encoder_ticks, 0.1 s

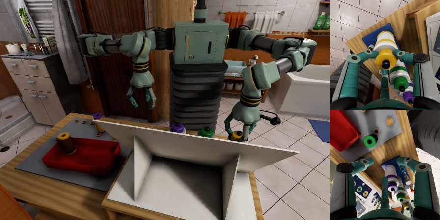R joints 96 59 -87 121 -123 116 98, 416 -283 249, 0 0 -100, -26 96 0, 61, tips 0 -38 146, 34 20 147, -34 19 147. L joints 92 19 -97 79 -119 102 16, 565 87 185, 0 1 -100, 98 -20 0, 38, tips 0 28 145, 20 -13 145, -25 -15 146. Torso joints 434. Base. Camera 1042 -192 626, -83 0 -55, 1 100 -2
3135,2718,1053,3421,652,3368,3163,61,0,-38,146,34,20,147,-34,19,147,3100,2267,944,2951,698,3208,2234,38,0,28,145,20,-13,145,-25,-15,146,434,0,0,2048

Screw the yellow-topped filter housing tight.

3135,2720,1053,3422,652,3367,3163,62,0,-38,146,33,19,147,-34,19,147,3127,2261,898,2955,752,3162,1817,23,0,-7,125,-15,12,116,15,10,114,434,0,0,2048
